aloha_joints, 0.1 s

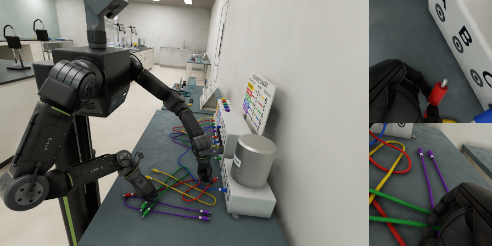R joints -19 38 -46 125 -31 -70 109, 298 -147 16, 22 30 -93, 79 -61 0, 0, tips 15 31 91, 16 45 92, 5 37 53, -9 36 47, -18 35 43. L joints 57 7 -91 64 -130 59 -11, 549 -65 30, 32 -69 -65, -1 -69 72, 0, tips 14 -30 90, 17 -42 92, 6 -38 52, -9 -36 47, -18 -35 43. Torso joints 871. Base. Camera 415 -747 628, -2 91 -41, 99 6 9
[1.000, 0.116, -1.588, 1.125, -2.265, 1.030, -0.184, 0.00, 0.014, -0.030, 0.090, 0.017, -0.042, 0.092, 0.006, -0.038, 0.052, -0.009, -0.036, 0.047, -0.018, -0.035, 0.043, -0.339, 0.656, -0.797, 2.185, -0.544, -1.222, 1.909, 0.00, 0.015, 0.031, 0.091, 0.016, 0.045, 0.092, 0.005, 0.037, 0.053, -0.009, 0.036, 0.047, -0.018, 0.035, 0.043, 0.871, 0.000, 0.000, 0.000]

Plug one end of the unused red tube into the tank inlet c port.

[1.000, 0.115, -1.588, 1.122, -2.265, 1.029, -0.185, 0.00, 0.015, -0.037, 0.087, 0.017, -0.036, 0.088, 0.006, -0.038, 0.052, -0.009, -0.037, 0.046, -0.018, -0.034, 0.043, -0.335, 0.636, -0.801, 2.150, -0.559, -1.216, 1.923, 0.00, 0.015, 0.037, 0.088, 0.017, 0.039, 0.088, 0.005, 0.037, 0.054, -0.009, 0.036, 0.048, -0.018, 0.035, 0.044, 0.871, 0.000, 0.000, 0.000]
